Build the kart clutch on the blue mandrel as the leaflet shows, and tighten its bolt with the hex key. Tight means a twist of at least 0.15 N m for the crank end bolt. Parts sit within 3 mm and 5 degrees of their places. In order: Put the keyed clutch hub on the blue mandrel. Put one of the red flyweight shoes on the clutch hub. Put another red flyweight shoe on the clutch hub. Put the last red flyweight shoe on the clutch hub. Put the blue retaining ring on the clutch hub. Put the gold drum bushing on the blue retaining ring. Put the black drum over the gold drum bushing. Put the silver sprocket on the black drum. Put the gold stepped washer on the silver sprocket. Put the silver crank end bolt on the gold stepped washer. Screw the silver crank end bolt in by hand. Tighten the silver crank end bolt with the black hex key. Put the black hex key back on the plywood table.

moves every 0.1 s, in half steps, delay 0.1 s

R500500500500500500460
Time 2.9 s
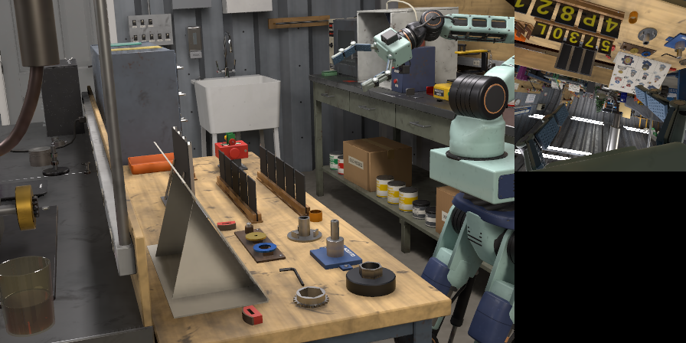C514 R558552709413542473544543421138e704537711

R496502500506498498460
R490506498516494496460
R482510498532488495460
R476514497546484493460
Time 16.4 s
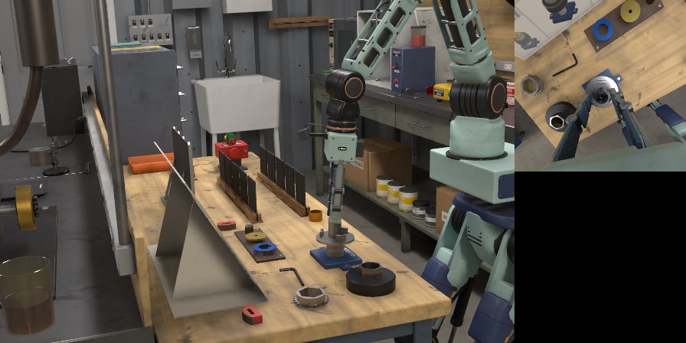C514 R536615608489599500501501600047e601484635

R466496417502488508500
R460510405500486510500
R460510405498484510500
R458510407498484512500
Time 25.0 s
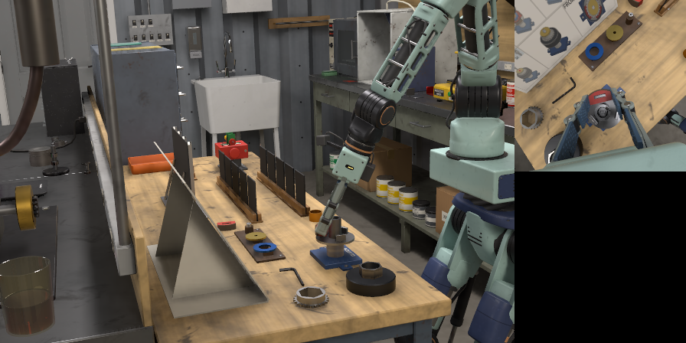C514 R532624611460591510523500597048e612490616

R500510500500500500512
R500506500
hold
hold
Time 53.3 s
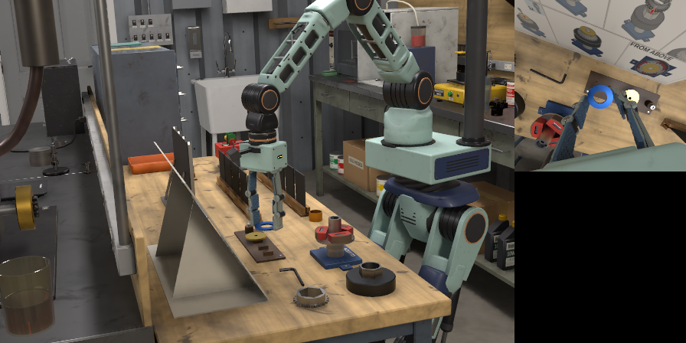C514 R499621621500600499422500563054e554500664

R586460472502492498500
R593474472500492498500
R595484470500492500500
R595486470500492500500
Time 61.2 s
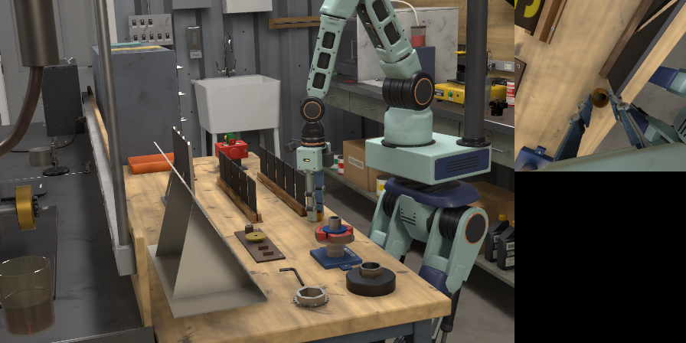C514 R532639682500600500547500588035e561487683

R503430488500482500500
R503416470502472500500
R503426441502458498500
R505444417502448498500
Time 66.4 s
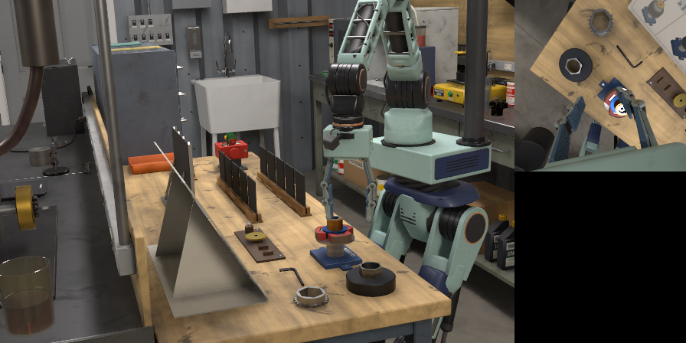C514 R544612591500600500403500526072e576494657

R526516424498466500500
R524520432498468500500
R518530449498472500500
R511540468498480500500
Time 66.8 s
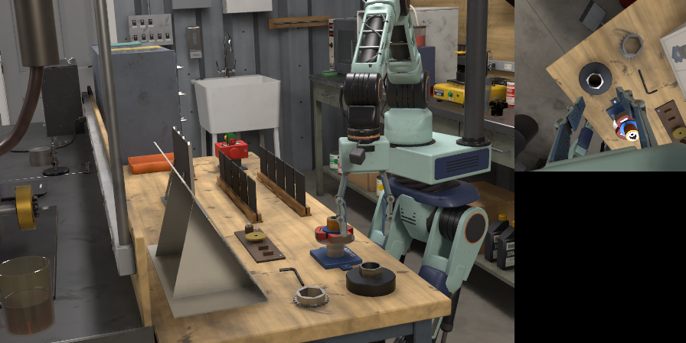C514 R549616575500600501400500501072e575503647

R503536486498488502500
R503524497
R502512500500498500500
hold
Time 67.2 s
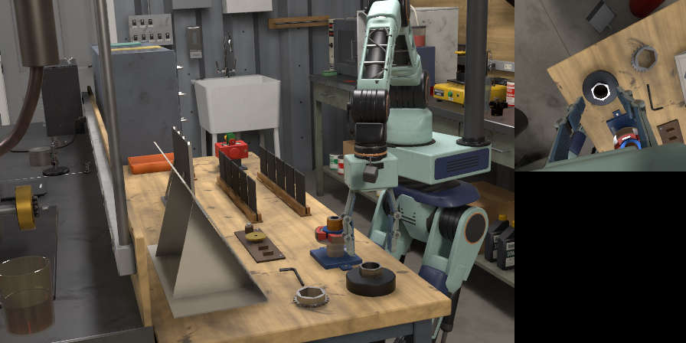C514 R551623570500600500401500490072e574509643

hold
R500500500
hold
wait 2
R498514500
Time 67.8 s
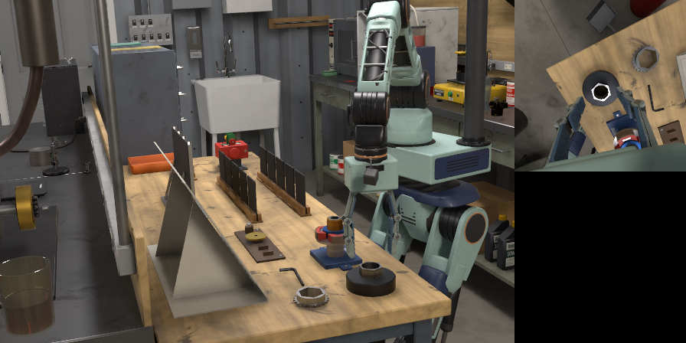C514 R551624570500600500401500489072e574509643

R496528499
R496536499
R498536500
R500528500
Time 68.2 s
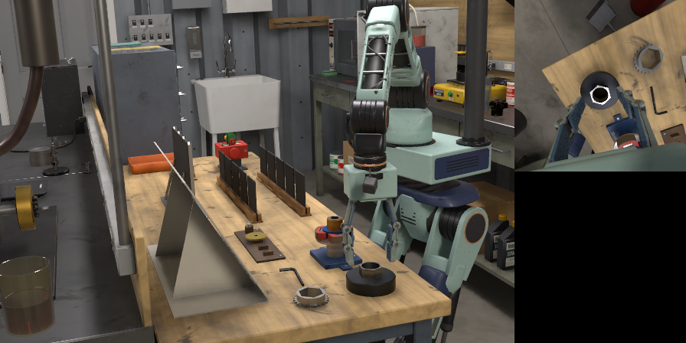C514 R551629570500600501401500489072e573512641

R500522502
hold
R500502500
hold
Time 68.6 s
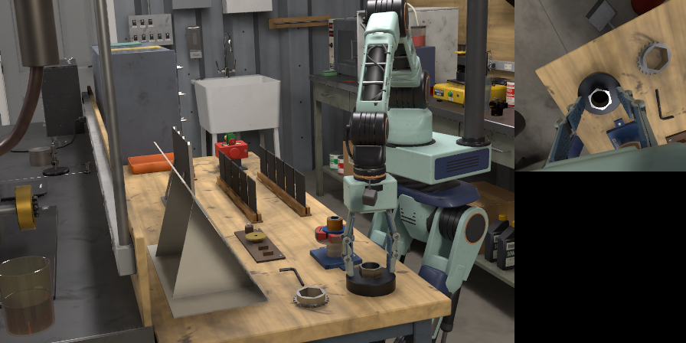C514 R551634570500600500401500489072e572514639

R500500500500500500460
R500500500
hold
hold
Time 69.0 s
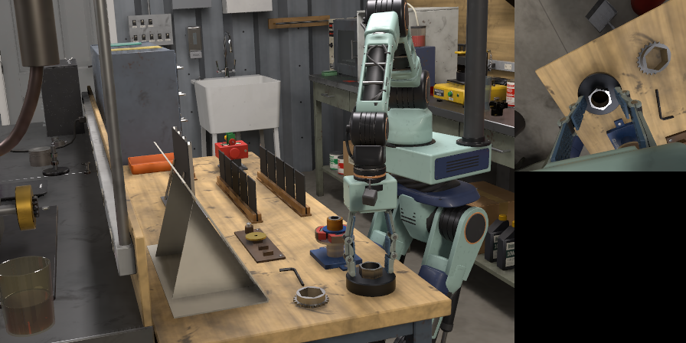C514 R551634570500600500401500489059e572514639

hold
hold
hold
hold
R500482500500502500500
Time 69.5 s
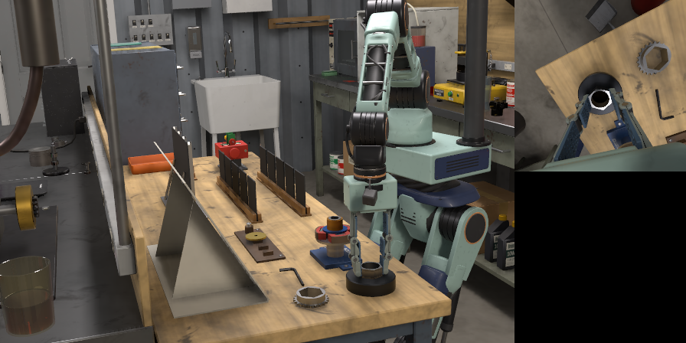C514 R551634570500600500401500489042e572514639

R500460500
R500430500498504500500
R499412506500506500500
R493408523500510500500
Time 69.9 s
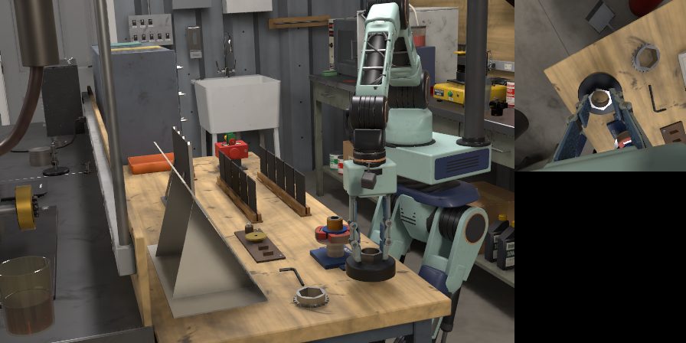C514 R551623571500600500400500492042e573510642

R486420544500512500500e516448547
R476442568500516500500
R473462584502518500500
R467476591502518500500
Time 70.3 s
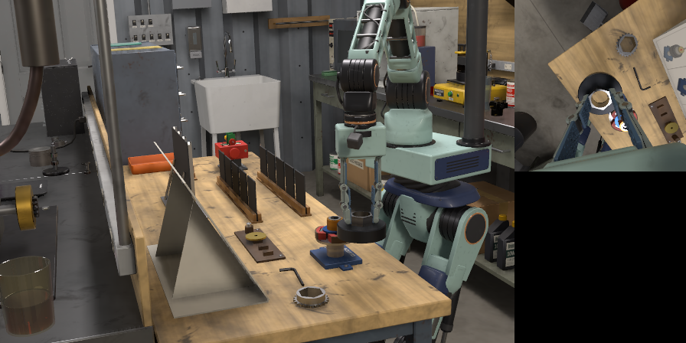C514 R548609580500600499400500501042e576498653

R467482593502518500500
R468486595500520498500
R471492590500520498500
R477514565502514500500
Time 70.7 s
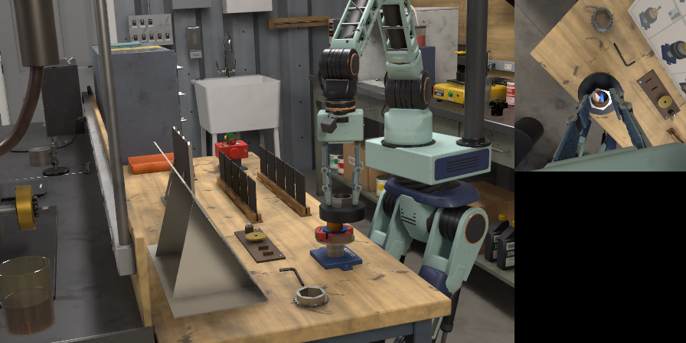C514 R540605600500600499401500515042e576488666

R488536536502510500500
R497538514502506500500
R499526504502504500500
R500512500
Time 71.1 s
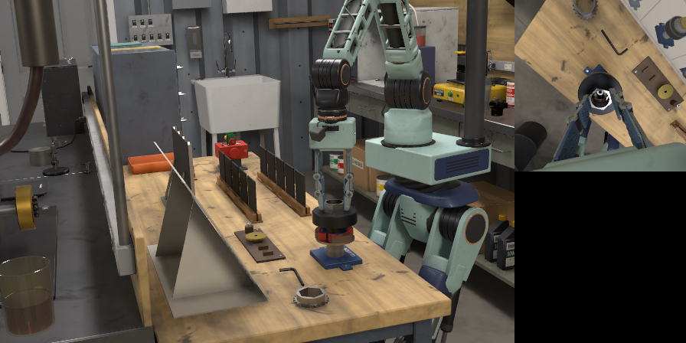C514 R537611610500600500403500524042e575487669

hold
hold
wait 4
R500502500
R500508498
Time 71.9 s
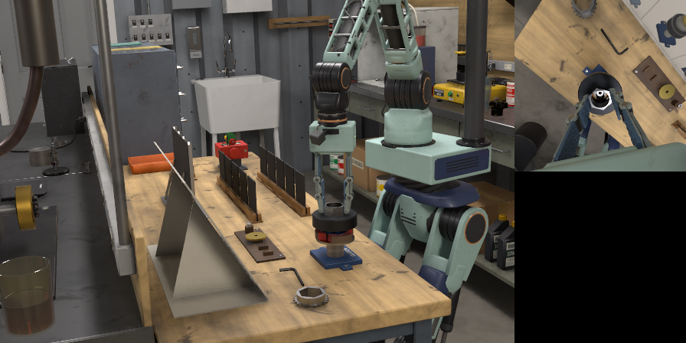C514 R537613610500600500403500524042e575488668

R500510500
R500508500500498498500
R500506500
R500506500500500500500
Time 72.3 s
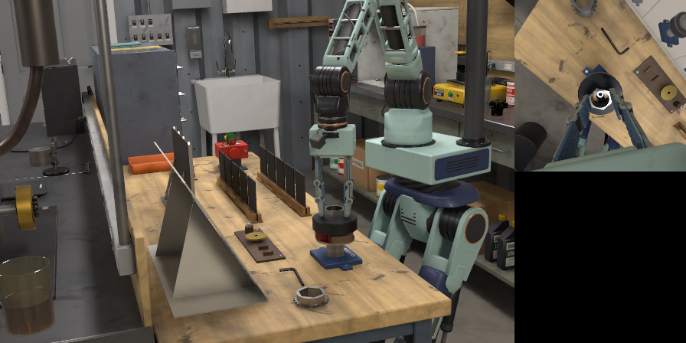C514 R537615610501600500403501524042e574489667

hold
hold
R500498500
hold
R500500500
